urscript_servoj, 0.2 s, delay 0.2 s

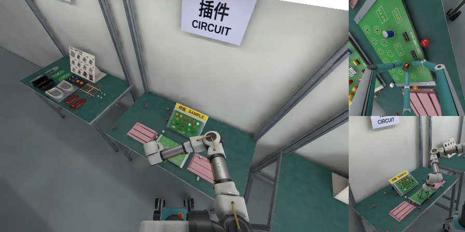R joints 81 5 -112 104 55 -87 12, 529 93 803, 37 -17 -91, -6 98 -21, 31, tips 0 -21 200, 20 12 200, -18 11 200. Torso joints 366. Base. Camera 76 -3 1881, 58 0 -81, 0 -100 0
servoj([1.4203, 0.0953, -1.9513, 1.8184, 0.9554, -1.5161, 0.2015])
rq_move(210)
set_thumb([0.000, -0.021, 0.200])
set_index([0.020, 0.012, 0.200])
set_middle([-0.018, 0.011, 0.200])
set_torso([0.366])
set_base([0.000, 0.000, 0.0000])

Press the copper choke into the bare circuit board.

servoj([1.4437, 0.1310, -1.8857, 1.8287, 1.0409, -1.5039, 0.1372])
rq_move(225)
set_thumb([0.000, -0.016, 0.200])
set_index([0.015, 0.008, 0.199])
set_middle([-0.014, 0.008, 0.200])
set_base([0.000, 0.000, -0.0004])
